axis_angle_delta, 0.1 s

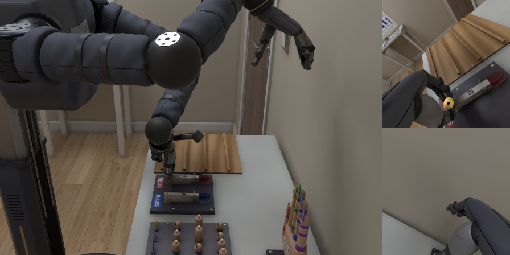R 607 -50 425, 0 0 -100, 100 0 0, 96, tips 15 -12 123, 21 106 124, 4 106 125, -13 107 122, -28 104 102. L 324 34 47, 0 0 -100, 5 -100 0, 18, tips 15 -30 124, 24 -63 125, 6 -63 125, -10 -43 56, -22 -42 51. Camera 449 -951 699, -5 89 -45, 100 6 0

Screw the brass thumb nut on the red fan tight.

right position: 0.1 0.0 0.0; rotation: -0.08 0.37 -0.92 0.1
left position: 0.1 0.0 0.0; rotation: 0.00 0.00 1.00 18.6; gripper: 2.3; thumb: 0.1 0.3 0.0; index: 0.0 -0.3 0.0; middle: 0.0 -0.3 0.0; ring: 0.0 0.1 0.0; little: 0.1 0.1 0.0
